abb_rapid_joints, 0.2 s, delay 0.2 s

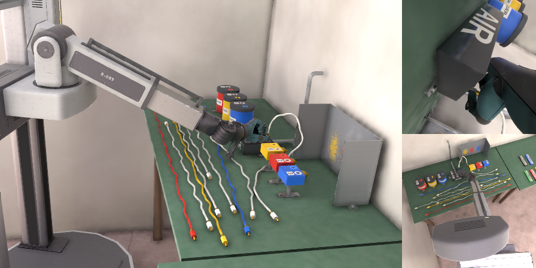R joints -5 64 163 -78 42 -17, 797 192 857, 96 15 -25, -15 99 1, 0, tips 11 41 103, 19 61 103, 7 33 70, -8 29 64, -17 31 57. Torso joints 696. Base. Camera 701 -1433 1518, -10 92 -38, 99 13 5
MoveAbsJ [-5.1,64.5,162.6,-77.7,41.9,-16.6], vmax, fine, tool0;
g_MoveTo 0.0;
Set_thumb [10.8,41.3,102.9];
Set_index [18.6,60.8,103.2];
Set_middle [7.0,32.6,69.8];
Set_ring [-7.6,28.6,64.0];
Set_little [-17.1,30.6,56.8];
Set_torso [695.9];
Set_base [0.0,0.0,0.0];

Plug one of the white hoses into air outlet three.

MoveAbsJ [-5.4,65.5,156.8,-78.7,41.2,-15.7], vmax, fine, tool0;
Set_thumb [19.2,56.9,90.4];
Set_index [22.9,39.4,89.1];
Set_middle [7.0,31.6,67.8];
Set_ring [-7.6,28.6,61.0];
Set_little [-17.1,30.6,54.9];
